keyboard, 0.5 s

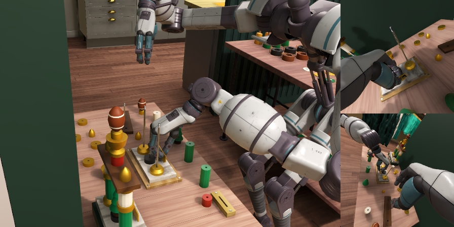R -65 403 1208, 0 100 0, -19 0 -98, 47, tips 21 24 153, 34 91 155, 9 92 155. L 11 637 941, -5 99 8, 92 2 38, 0, tips 22 -50 153, 33 -69 154, 9 -68 155. Base. Camera 698, 3 47 88, 100 -6 0

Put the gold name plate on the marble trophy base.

L> a1 f4 w2 k4 l2
